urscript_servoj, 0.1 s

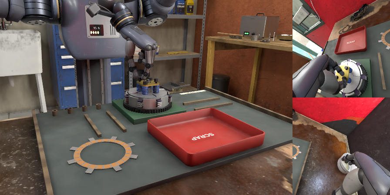R joints 107 70 -69 118 -103 106 -117, 461 -345 297, 0 0 -100, 92 -39 0, 96, tips 15 -12 123, 21 106 124, 4 106 125, -13 107 122, -28 104 102. L joints 122 6 -115 116 88 -87 142, 433 23 112, 0 0 -100, -79 -62 0, 4, tips 14 -32 124, 16 -59 125, 6 -45 63, -10 -43 56, -22 -42 51. Torso joints 529. Camera 1060 -232 268, -87 38 -31, 40 92 2
servoj([1.8737, 1.2244, -1.2104, 2.0582, -1.7948, 1.8489, -2.0397]) # right
rq_move(0) # right
set_thumb([0.015, -0.012, 0.123]) # right
set_index([0.021, 0.106, 0.124]) # right
set_middle([0.004, 0.106, 0.125]) # right
set_ring([-0.013, 0.107, 0.122]) # right
set_little([-0.028, 0.104, 0.102]) # right
servoj([2.1339, 0.1033, -2.0096, 2.0279, 1.5364, -1.5254, 2.4831]) # left
rq_move(243) # left
set_thumb([0.014, -0.032, 0.124]) # left
set_index([0.016, -0.059, 0.125]) # left
set_middle([0.006, -0.045, 0.063]) # left
set_ring([-0.010, -0.043, 0.056]) # left
set_little([-0.022, -0.042, 0.051]) # left
set_torso([0.529])

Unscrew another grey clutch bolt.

servoj([1.8755, 1.2218, -1.2101, 2.0567, -1.7945, 1.8518, -2.0394]) # right
servoj([2.1576, 0.2466, -2.0282, 2.1843, 1.2964, -1.3266, 2.1457]) # left
rq_move(246) # left
set_thumb([0.014, -0.033, 0.124]) # left
set_index([0.016, -0.058, 0.125]) # left
set_little([-0.021, -0.041, 0.051]) # left
